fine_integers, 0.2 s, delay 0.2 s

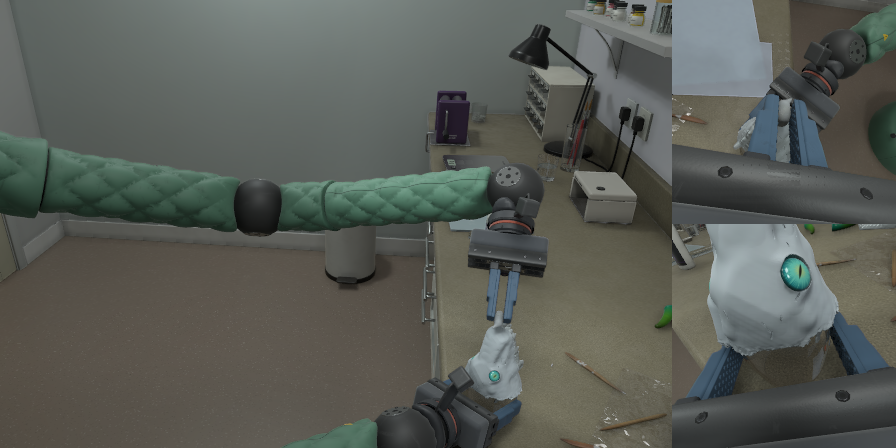R 913 523 37, 33 92 -20, 94 -34 0, 75. L 911 525 186, 14 -78 -60, -98 -18 0, 12. Camera 1028 -188 650, -43 80 -43, 88 47 0
91346,52280,3743,-16315,-11513,-13309,7460,91111,52516,18609,18359,-15390,9151,1166

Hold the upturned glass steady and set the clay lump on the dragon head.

91361,52274,3756,-16317,-11503,-13302,6972,91083,52601,17413,18348,-15402,9155,1111
